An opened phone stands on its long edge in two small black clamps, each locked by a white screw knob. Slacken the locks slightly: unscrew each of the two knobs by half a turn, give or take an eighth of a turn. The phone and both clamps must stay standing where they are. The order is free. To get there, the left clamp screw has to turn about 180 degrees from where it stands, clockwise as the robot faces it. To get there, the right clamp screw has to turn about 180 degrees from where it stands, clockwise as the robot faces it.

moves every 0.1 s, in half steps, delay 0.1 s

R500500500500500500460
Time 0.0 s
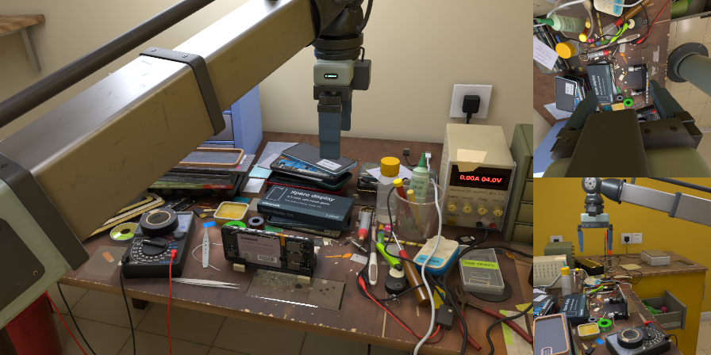C529 R524576408500600500471500404094e508524390

R496500500500496500460
R487500501500488500460
R474500499500478500500
R465502500500468500500
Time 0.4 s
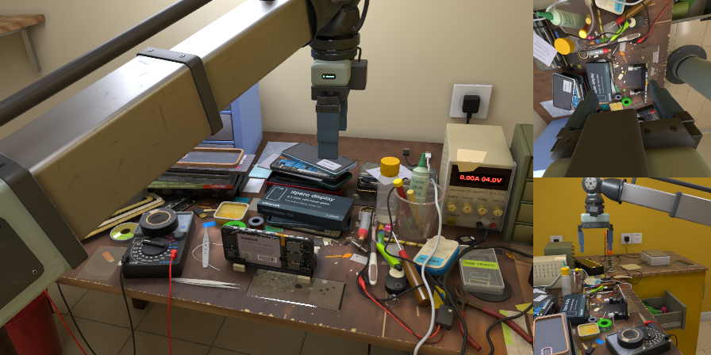C529 R521576409500600500479500402084e506525390

R460504499500462500460
R458504500500462500460
R456506501500462500460
R459508501500462500500
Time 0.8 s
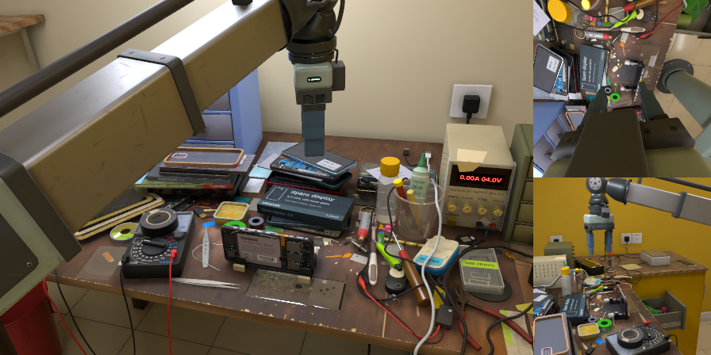C529 R513577409500600500506500400048e498525389

R461510500500462500500
R458510500500460500500
R458512500500462500500
R461514500500462500500
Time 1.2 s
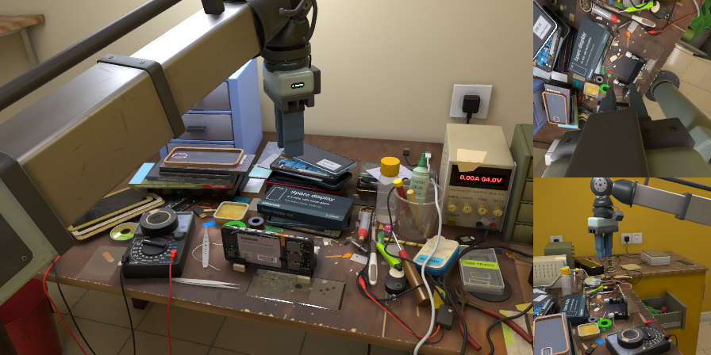C529 R504579408501600500533500406026e490527389

R462518502500462500500
R462520502500460500500
R463522501498462501500
R467522499499462503500
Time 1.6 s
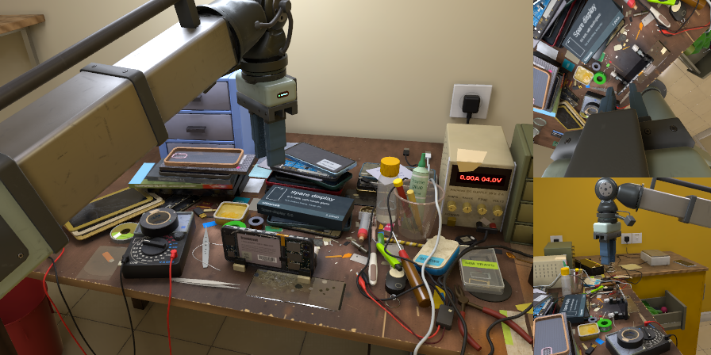C529 R496583409500600500558500418026e483531388

R468526501501462502500
R469530500500462500500
R469532500500462500500
R474532499500462500500
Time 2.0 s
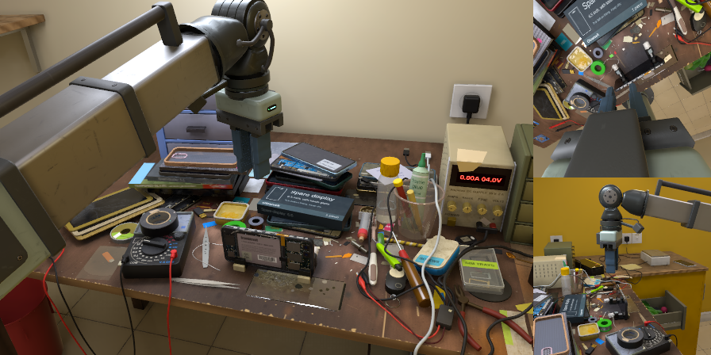C529 R490589409500600500578500437026e477536388

R477534500500462500500
R482538501500462500500
R487538501500466500500
R490536499500472500500
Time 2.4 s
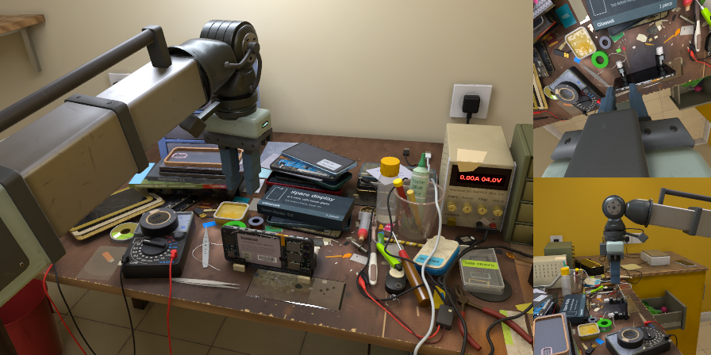C529 R486597409500600500592500460026e474543388

R493536500500482500500
R496538500
R498528501
R499514498
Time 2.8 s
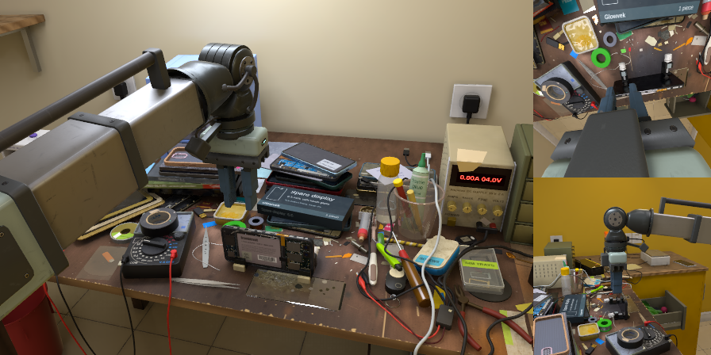C529 R485604409500600500595500467026e473549388

hold
hold
R500502500
R503524498
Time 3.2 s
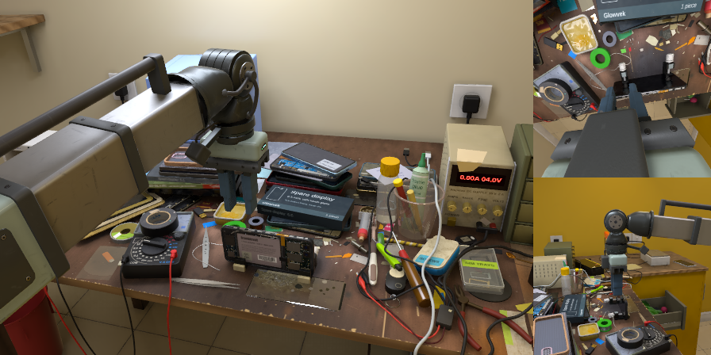C529 R485604409500600500594500467026e472550387

R507550496
R505566497
R502568499
R500564500
